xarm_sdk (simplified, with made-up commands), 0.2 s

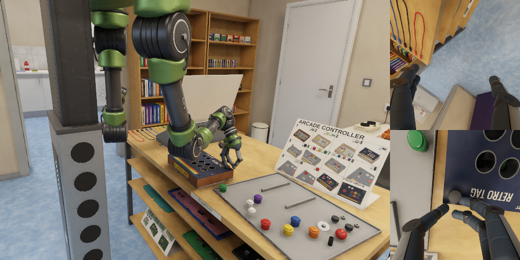R 531 -61 874, 1 0 -100, -17 99 0, 10, tips 0 -20 145, 12 16 145, -12 0 140. L 166 595 941, 16 53 -83, -85 -36 -39, 126, tips 0 75 145, 12 -74 147, -12 -74 147. Base. Camera -235 -837 1366, 55 78 -29, 82 -57 4
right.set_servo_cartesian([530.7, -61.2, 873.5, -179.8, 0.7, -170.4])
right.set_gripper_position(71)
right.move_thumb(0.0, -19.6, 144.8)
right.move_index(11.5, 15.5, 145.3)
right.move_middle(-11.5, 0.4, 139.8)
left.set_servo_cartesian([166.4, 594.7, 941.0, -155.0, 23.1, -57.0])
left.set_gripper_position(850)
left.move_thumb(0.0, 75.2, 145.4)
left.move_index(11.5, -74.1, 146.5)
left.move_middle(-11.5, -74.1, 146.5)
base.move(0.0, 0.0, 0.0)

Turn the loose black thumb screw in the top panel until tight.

right.set_servo_cartesian([525.5, -58.3, 873.8, -180.0, -0.3, -165.4])
right.set_gripper_position(62)
right.move_thumb(0.0, -16.6, 143.8)
right.move_index(11.5, 16.5, 145.3)
right.move_middle(-11.5, 16.4, 145.8)
left.set_servo_cartesian([165.6, 595.0, 940.9, -155.0, 23.1, -57.0])
base.move(0.1, -0.1, 0.0)
